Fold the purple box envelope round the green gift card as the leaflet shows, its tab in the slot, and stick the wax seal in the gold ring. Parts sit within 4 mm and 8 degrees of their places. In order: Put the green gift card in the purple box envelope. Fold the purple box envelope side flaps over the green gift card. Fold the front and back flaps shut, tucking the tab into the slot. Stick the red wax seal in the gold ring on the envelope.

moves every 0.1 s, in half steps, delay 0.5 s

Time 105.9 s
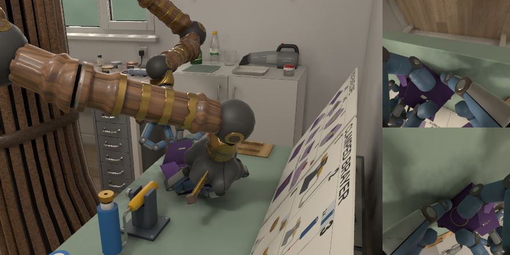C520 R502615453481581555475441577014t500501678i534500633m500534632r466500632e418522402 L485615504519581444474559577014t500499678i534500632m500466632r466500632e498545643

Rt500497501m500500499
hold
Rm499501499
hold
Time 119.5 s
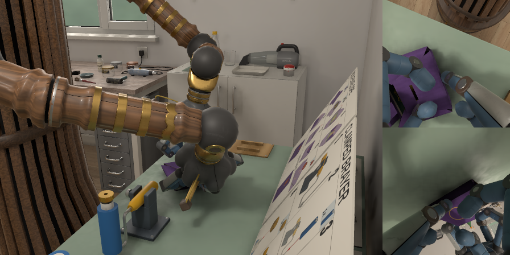C520 R501611456491573568466433566013t500502678i534500633m500535632r466500632e408528400 L489613492475597503433480572015t500500679i534500632m500466632r466500632e506552594

R497498508t500498501
R497498510
R497498508
hold
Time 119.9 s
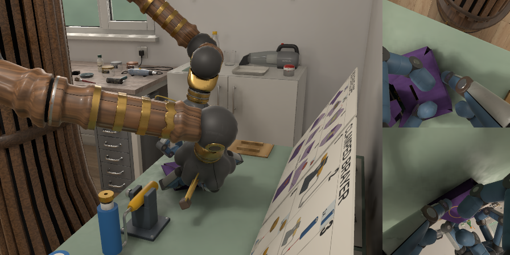C520 R501610457491573568466433566015t500500679i534500633m500535632r466500632e408528400 L489613492475597503433481572015t500500679i534500632m500466632r466500632e506552594

hold
R499498504494498499500t500498500 L499500504490496489500e497502523
R499498504484498498500 L495500507479494479500
R499498506477498497500 L493500509474494473500
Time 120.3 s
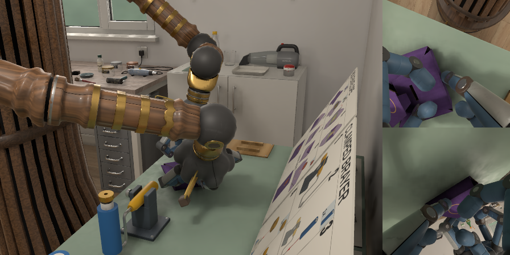C520 R500610458491573568466433566015t500500679i534500633m500535632r466500632e407528399 L489613492475597503433481572015t500500679i534500632m500466632r466500632e506552594

R497498508473498496500e514464488 L493500507474496471500
R497498508471496494500t500499500e521458489 L495502505476498469500
R499502506471496496500t500499500e523460493 L495502505476498469500
R499504506473496496500t500499500 L495504505474500469500
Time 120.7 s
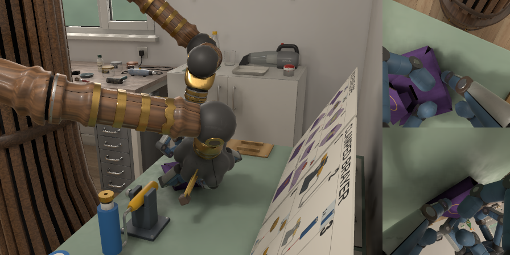C520 R500610458490576564465437569015t500500678i534500633m500535632r466500632e408525399 L489614492483598495431491571015t500500679i534500632m500466632r466500632e504553599

R497504506473496496500t500498502 L495504505473504467500
R497504508471496496500 L495504505475508467500e489496550
R497506508471496496500 L495506505475510467500
R497508508473494496500t500497503 L495506505474512469500
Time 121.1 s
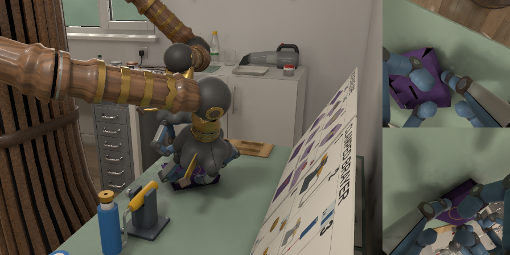C520 R500610459492588547461454580014t500501677i534500633m500535632r466500632e411517396 L489614493506597477430521569015t500500679i534500632m500466632r466500632e499557612

R495510509477494497500t500494504 L497504505476512471500
R495512509477494497500t500491505 L496504503478510473500
R495514507479494497500t500489506e532482514 L496506503481508476500
R495514507481496497500t500487508 L498504502484506484500
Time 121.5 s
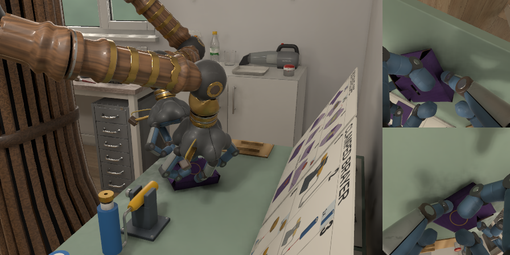C520 R500611459495596527457473586010t500505675i534500633m500535632r466500632e416509395 L489615493527587458443550565015t500500679i534500632m500466632r466500632e495557623

R495514505486498498500t500486508 L498502500486502490500t500499500
R494516503492498499500t500484509
R494518501496500501500t500480510 L500500498
Rt500481510 L502500498500500500500t500501500
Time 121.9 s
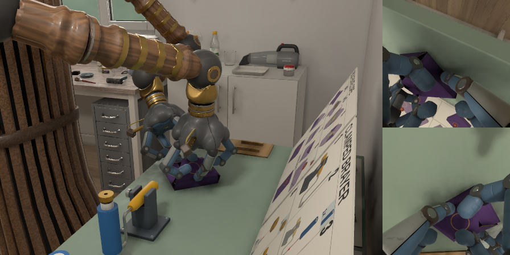C520 R501611459497599511453489588007t500508673i534500633m500535632r466500632e422503397 L488616493539571442460570559014t500499678i534500632m500466632r466500632e491557633

Rt500480510 Lt500498498
Rt500485507
Rt500497501 Lt500501500
Rt500502499m500500501
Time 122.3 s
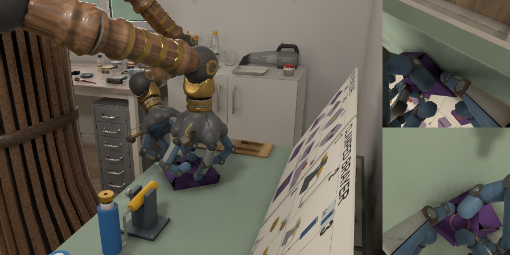C520 R500610459498600504452496588008t500507674i534500633m500535632r466500632e425501398 L488616493542566437464575555014t500499679i534500632m500466632r466500632e489557636

Rt500505498
Rt500508497m501500501
R498500502t500510496
Rt500511496
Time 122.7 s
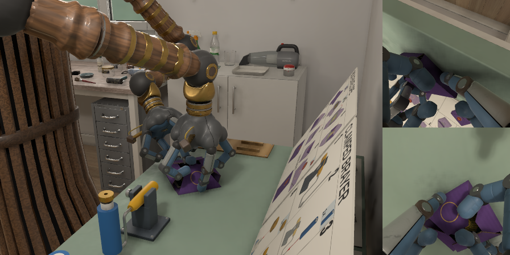C520 R500613459498600503452496588030t500485685i534500633m500534631r466500632e425502398 L488616493542566437464575555014t500498678i534500632m500466632r466500632e489557636

Rt500510496
Rt500510495
Rt500511495
Rt500511495m499500500 Lt500500501
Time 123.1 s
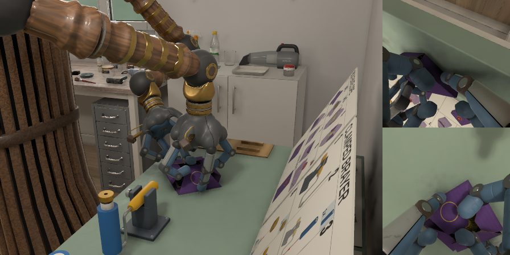C520 R500613459498600503452496588027t500488684i534500633m500534632r466500632e425502398 L488616493542566437464575555015t500499678i534500632m500466632r466500632e489557636

Rt500512494
Lt500501501
Rt500512494 L500500498t500502501
Rt500510494 Lt500500499
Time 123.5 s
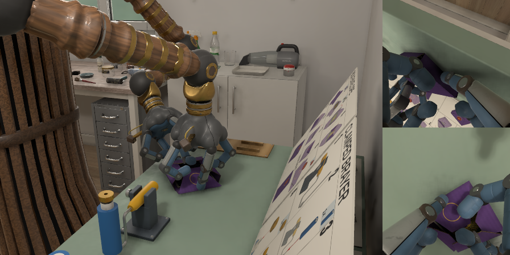C520 R500612459498600503452496588022t500492683i534500633m501534632r466500632e425502398 L488616493542566437464575555015t500500678i534500632m500466632r466500632e489557636

Rt500511494 Lt500502501
Rt500510494
Rt500511493
hold
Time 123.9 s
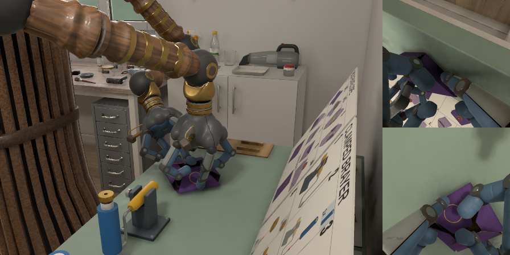C520 R500612459498600503452497588020t500495682i534500633m500534632r466500632e425502398 L488616493542566437464575555015t500500679i534500632m500466632r466500632e489557636

Rt500513492
hold
hold
Rt500513492
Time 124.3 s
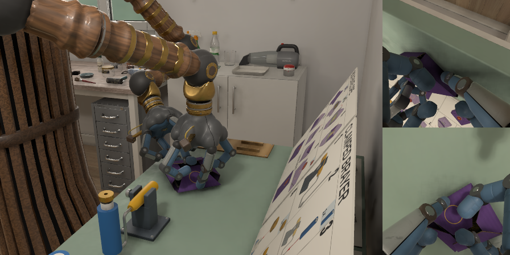C520 R500612459498600503452497588019t500496681i534500633m500534632r466500632e425502398 L488616493542566437464575555015t500500679i534500632m500466632r466500632e489557636

Rt500513492
Rt500514492 Lt500502500
Rt500514492
Rt500514492
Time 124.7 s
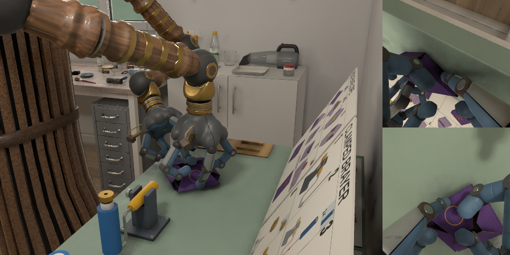C520 R501612459498600503452497588018t500497680i534500633m500534632r466500632e425502398 L488616493542566437464575555015t500500679i534500632m500466632r466500632e489557636

Lt500501500
Rt500513492 Lt500502501
Lt500502502
Lt500503502
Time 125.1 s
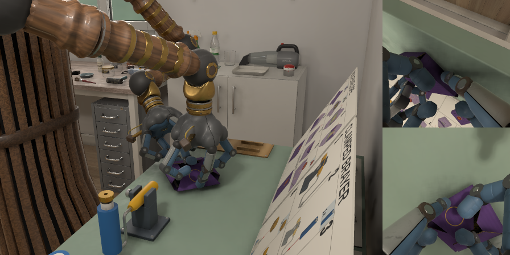C520 R501612458498600502452497588016t500499679i534500633m500534632r466500632e425501398 L488616493542566437464575555016t500500678i534500632m500466632r466500632e489557636

Lt500502501
Lt500501501
Lt500500501
hold
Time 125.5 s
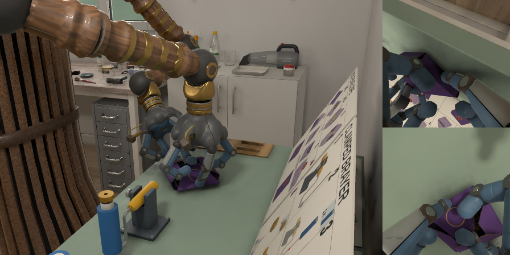C520 R501612458498600502452497588015t500500679i534500633m500534632r466500632e425501398 L488616493542566437464575555016t500501678i534500632m500466632r466500632e489557636

hold
Rt500512492 Lt500502501
Rm501501500 Lt500499499
hold
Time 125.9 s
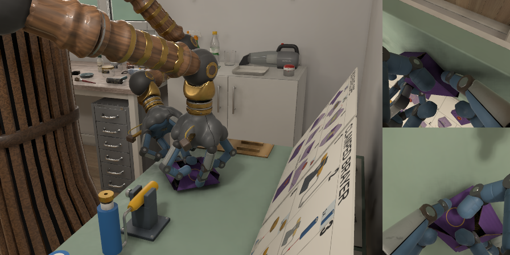C520 R501612458498600502452497588014t500500679i534500633m500534632r466500632e425501398 L488615494542566437464575555016t500500679i534500632m500466632r466500632e489557636

Lt500502501
Rt500511493 Lt500501500
hold
R495504509506500503500m499500500
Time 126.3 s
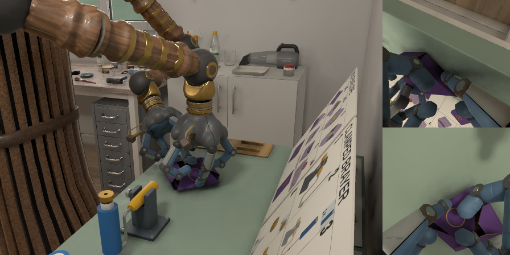C520 R501612458498600502452497588013t500501678i534500633m500534632r466500632e425501398 L488615494542566437464575555015t500500679i534500632m500466632r466500632e489557636

R497502505513504506500t500510493
R498500498519506509500
R499500496526506513500t500509494
R499502496530506514500t500506496
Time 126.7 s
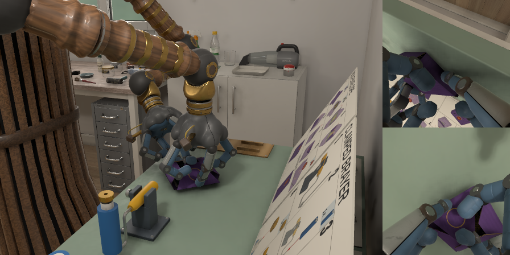C520 R501612458498600502453497588014t500501678i534500633m501534632r466500632e425501398 L488616494542566437464575555016t500500679i534500632m500466632r466500632e489557636

R497504496532508516500t500503499
R497504496532508514500t500500501 Lt500500501
R499502496530508512500t500498502e493538509
R499502496530508512500t500499501
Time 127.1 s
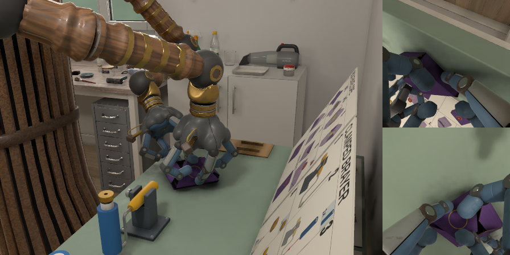C520 R501611458493599515456484588008t500507674i534500633m500534632r466500632e422505397 L488616494542566437464575555015t500500678i534500632m500466632r466500632e489557636

R499504496532508514500t500498501 L500500500502500502500t500499499
R499504496532508512500t500497502 Lt500498498
R499502496528508510500t500496502 L500500498504500501500t500499499
R498500498523506509500t500494504 L500498498505500503500t500502501
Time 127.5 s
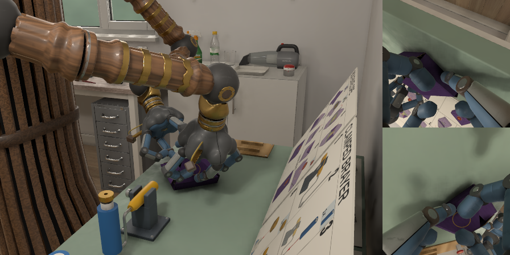C520 R501611457484592537464460584005t500510673i534500633m500534632r466500632e419513398 L488616493542566437464575555015t500500679i534500632m500466632r466500632e489557636

R496500503517504506500t500494504 L498498500505500503500
R499500504510502503500t500492504e510508511 Lt500502501
R499500504t500495502 Lt500502501
Rt500494503 L500500500
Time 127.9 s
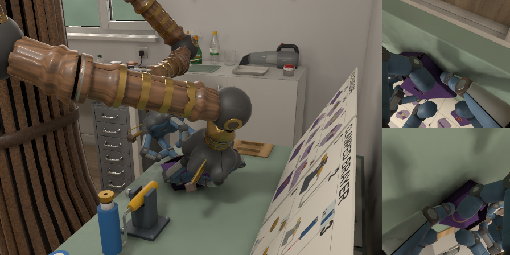C520 R501612456480579557474439575008t500507675i534500633m500534632r466500632e418521401 L488616493541567438463574556013t500498678i534500632m500466632r466500632e490557635

Rt500491504
Rt500491505
Rt500490505 L500500500505498503500
R496502503502500498500t500493504 L502498500514496512500t500502501
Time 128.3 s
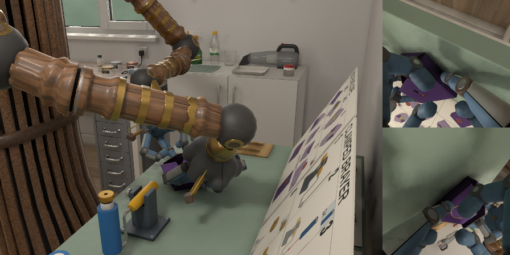C520 R501611456478573565477432570011t500504676i534500633m500534632r466500632e418523403 L488616493540569440462572558015t500500679i534500632m500466632r466500632e491557634

R497502505501500496500t500492504 L504494497521496519500
R497502505501500494500 L503494495523494523500
R497502505501500494500 L501494496524494525500e525496450
R497502505503500494500t500495503 L499494496524496525500
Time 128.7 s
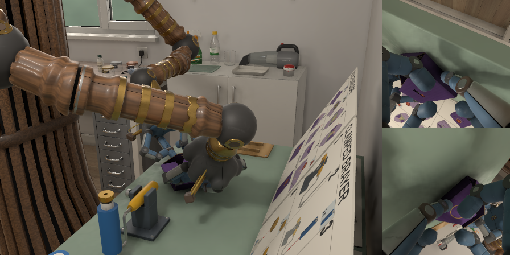C520 R501611456479573564477432570014t500501678i534500633m500534632r466500632e418523403 L488616493539570441461571558015t500500679i534500632m500466632r466500632e491557634

R497502505503500494500t500495503 L501494496523496523500
L501496496523496523500
R497500505501500496500t500500501 L501496496524496525500
R497500505503498494500t500502499 L501496496522496525500
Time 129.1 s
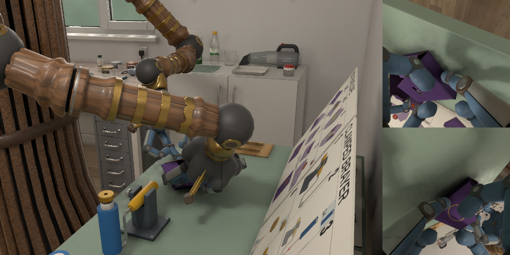C520 R501611456481574565474432569018t500497680i534500633m500534632r466500632e416524402 L489615493529584455448553567016t500500679i534500632m500466632r466500632e496556625

R497500505503500494500 L501496496517496522500
Rt500504498 L500496498510498513500
Lt500499499
Rt500504498
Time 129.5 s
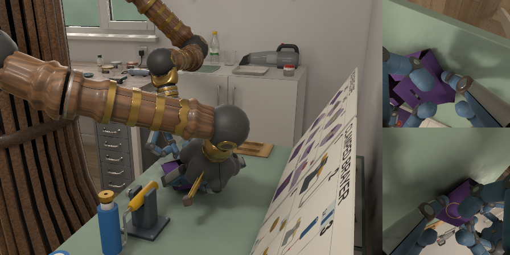C520 R501611456484573566472432568022t500493682i534500633m500534632r466500632e414525401 L489614493514595471438531573016t500501679i534500632m500466632r466500632e500556615

Lt500498499
Rt500503499 L500500502
Rt500502499 Lt500497499
Rt500501499 Lt500497498
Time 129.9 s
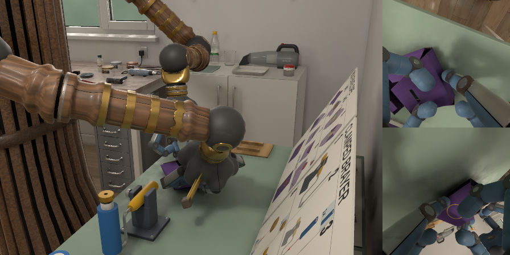C520 R501611456486573567470432567017t500497680i534500633m500534632r466500632e412526401 L489614492504598480435518573018t500503680i534500632m500466632r466500632e501555609

Rt500504497 Lt500497498
Rt500500499 Lt500497498
hold
Lt500497499
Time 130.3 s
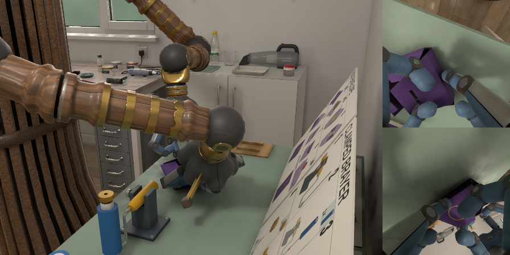C520 R501611457486573567470432567015t500500679i534500633m500534632r466500632e412526401 L489614492504598480435518573017t500502680i534500632m500466632r466500632e501555609

hold
R498500502t500501500 L500498500505500503500
R498500500500500498500t500502500 L502498500512498513500t500498499
R498500500501500496500t500501500 L504498497519498522500e518488457
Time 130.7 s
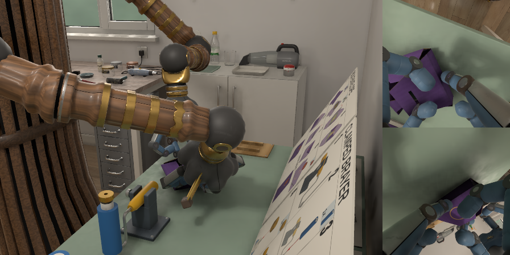C520 R501611457486573567470432567014t500501678i534500633m500534632r466500632e412526401 L489614492504598480435518573015t500500678i534500632m500466632r466500632e501555609

R498500500503500494500t500499501 L503496495522498525500t500499499
R498500502501500494500 L503496495520498528500
R498500502501500494500t500498501 L502498498520498528500t500499500
L502498498517498522500
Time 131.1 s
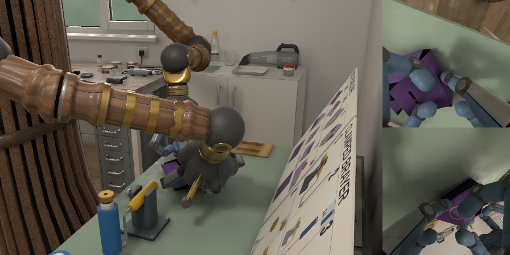C520 R501611456486573567469432567013t500501678i534500633m500534632r466500632e412526401 L489614493500599484433512574014t500499678i534500632m500466632r466500632e502555607

R498500502502500498500t500498501 L500498498510500511500
Rt500498501 L500498502503500504500t500496497
Rt500497501 Lt500494496
Lt500496497
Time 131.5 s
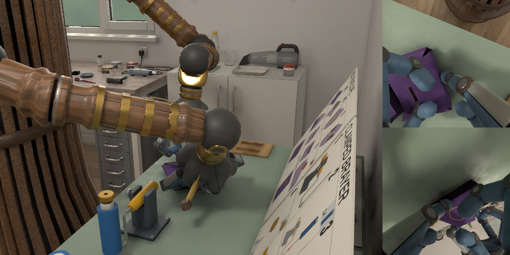C520 R501611456490572568466433566013t500502678i534500633m500534632r466500632e409528400 L489614492480598499432487573015t500500679i534500632m500466632r466500632e505553597

L498500500t500501500
Lt500503501
R497498505t500499501
R497496508
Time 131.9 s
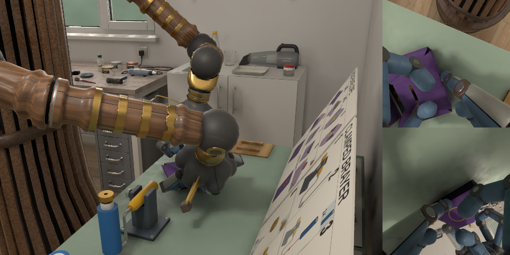C520 R501611456490572569466433565014t500500678i534500633m500534632r466500632e408528400 L489613492475597503433480572013t500498678i534500632m500466632r466500632e506552594

R495494511
R495494511498500500500
R495494511500498502500
R495496511505498505500
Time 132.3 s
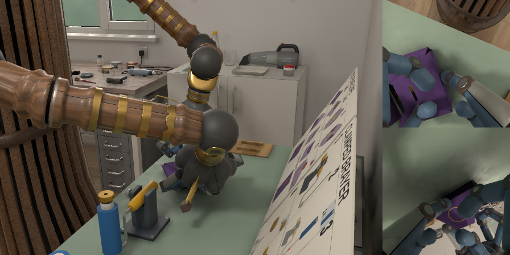C520 R501611456490572569466433565016t500499679i534500633m500534632r466500632e408528400 L489614492475597503433480572016t500501679i534500632m500466632r466500632e506552594

R497498510507498507500t500501500 L500498502
R499500506511498507500 Lt500498499
R498504502515498508500 Lt500497499
R500506498517498508500t500499500e534512526
